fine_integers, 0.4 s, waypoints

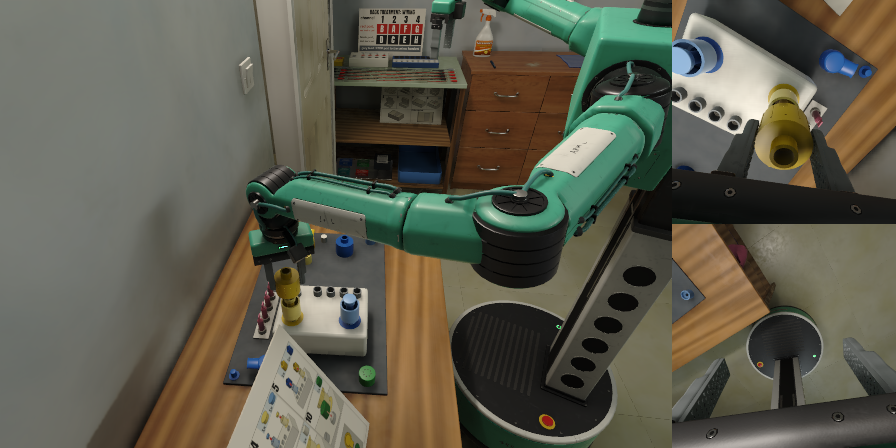R 494 -80 475, 0 0 -100, 0 -100 0, 110. L 554 623 199, 0 0 -100, 71 70 0, 48. Base. Camera 197 1049 764, 39 -68 -62, -88 -48 -2
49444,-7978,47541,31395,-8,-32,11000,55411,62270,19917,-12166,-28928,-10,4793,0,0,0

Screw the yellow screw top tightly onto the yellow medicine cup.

49443,-7973,47544,31406,-3,-15,11000,55338,62241,18645,-12296,-28837,-10,3868,17,-6,-11
